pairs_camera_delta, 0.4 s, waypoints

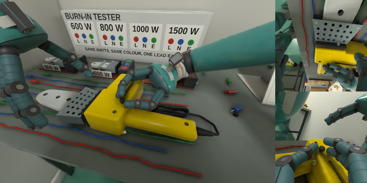R -26 15 241, -80 45 -39, -56 -80 21, 11, tips 0 -14 144, 12 12 145, -12 18 147. L -142 -3 215, 41 76 51, 20 -62 76, 126, tips 0 75 145, 12 -74 147, -12 -74 147. Base. Head 14 40. Camera 247, 0 -77 -64

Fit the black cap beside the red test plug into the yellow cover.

R: position x=+0 y=+1 z=+0 rotation rx=+0.1 ry=+0.0 rz=-0.1 grip=+13 thumb thumb_x=+0 thumb_y=-11 thumb_z=+2 index index_x=+0 index_y=+5 index_z=+1 middle middle_x=+0 middle_y=+0 middle_z=+0 | L: position x=+0 y=+0 z=+0 thumb thumb_x=+0 thumb_y=-1 thumb_z=+1 index index_x=+0 index_y=+0 index_z=+0 middle middle_x=+0 middle_y=+0 middle_z=+0 | base forward=+0 left=+0 turn_left=+0.0
